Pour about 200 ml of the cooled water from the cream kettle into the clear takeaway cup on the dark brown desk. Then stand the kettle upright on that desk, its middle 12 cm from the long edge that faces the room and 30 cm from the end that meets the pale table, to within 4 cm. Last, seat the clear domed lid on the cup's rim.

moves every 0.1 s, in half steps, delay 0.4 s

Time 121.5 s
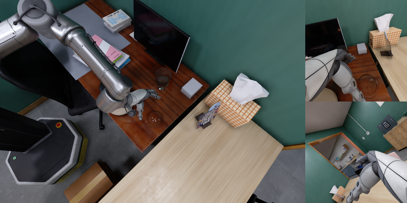C567 R393605149566505575575489435104t509490633i525612635m507613635r489613631e272656146 L502666310533592479445500416104t508515631i526378631m506376634r488377629e416585357

hold
hold
hold
hold
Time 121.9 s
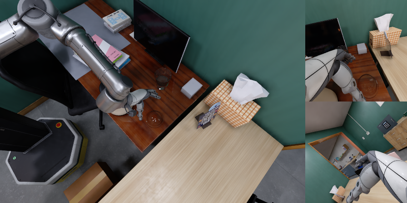C567 R393605149566505575575489435104t509490633i525612635m507613635r489613631e272656146 L502666310533592479445500416104t508515631i526378631m506376634r488377629e416585357

hold
hold
hold
hold
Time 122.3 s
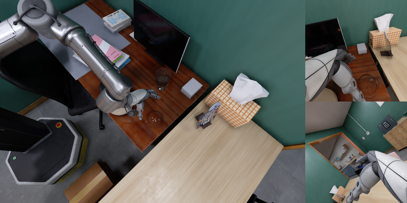C567 R393605149566505575575489435104t509490633i525612635m507613635r489613631e272656146 L502666310533592479445500416104t508515631i526378631m506376634r488377629e416585357

hold
hold
hold
hold
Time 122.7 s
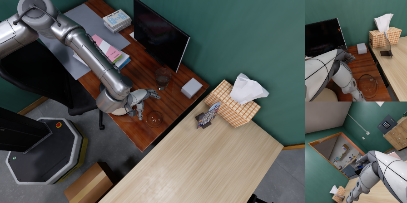C567 R393605149566505575575489435104t509490633i525612635m507613635r489613631e272656146 L502666310533592479445500416104t508515631i526378631m506376634r488377629e416585357

L501504496
L507514492
L518530488
L524542484e524542471
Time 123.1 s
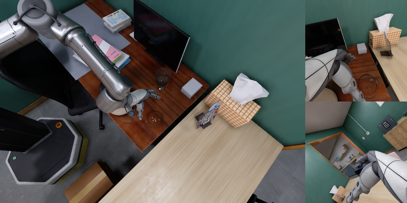C567 R393605149566505575575489435104t509490633i525612635m507613635r489613631e272656146 L502666310533592479445500416104t508515631i526378631m506376634r488377629e416585357

L526552482
L524554482
L518554488
L510550491
